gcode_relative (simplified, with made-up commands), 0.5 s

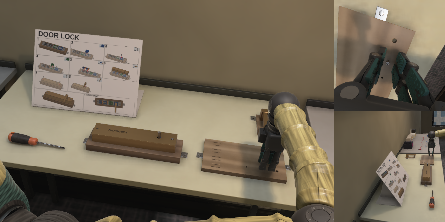R 651 -658 52, 0 -1 -100, -99 -13 0, 24. Base. Camera -261 -536 910, 76 19 -62, 28 -96 5

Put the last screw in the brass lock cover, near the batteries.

G91 G1 X-0.4 Y-1.0 Z-11.2
